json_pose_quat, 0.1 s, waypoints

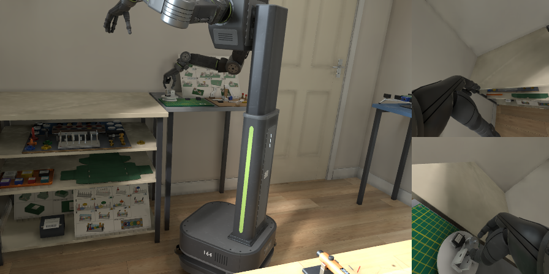R 558 -190 888, 4 -2 -100, 75 66 2, 14, tips 13 21 104, 13 58 105, 5 37 62, -8 33 55, -18 32 50. L 380 403 1195, 0 0 -100, -100 0 0, 81, tips 13 10 103, 18 -89 104, 3 -90 105, -11 -90 102, -24 -88 86. Base. Camera -635 1472 1205, 46 -84 -29, -86 -50 6
{"right": {"position": [0.558, -0.190, 0.888], "rotation": [0.022, 0.415, 0.910, 0.001], "gripper": 0.014, "thumb": [0.013, 0.021, 0.104], "index": [0.013, 0.058, 0.105], "middle": [0.005, 0.037, 0.062], "ring": [-0.008, 0.033, 0.055], "little": [-0.018, 0.032, 0.050]}, "left": {"position": [0.380, 0.403, 1.195], "rotation": [0.002, 0.707, -0.708, 0.000], "gripper": 0.081, "thumb": [0.013, 0.010, 0.103], "index": [0.018, -0.089, 0.104], "middle": [0.003, -0.090, 0.105], "ring": [-0.011, -0.090, 0.102], "little": [-0.024, -0.088, 0.086]}, "base": [0.000, 0.000, 0.000]}

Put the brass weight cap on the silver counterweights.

{"right": {"position": [0.478, -0.248, 0.896], "rotation": [0.017, 0.417, 0.909, 0.001], "gripper": 0.017, "thumb": [0.013, 0.019, 0.105], "index": [0.013, 0.060, 0.106], "ring": [-0.009, 0.034, 0.056]}, "left": {"position": [0.380, 0.402, 1.195], "rotation": [0.001, 0.706, -0.708, 0.000]}, "base": [0.000, 0.000, 0.001]}
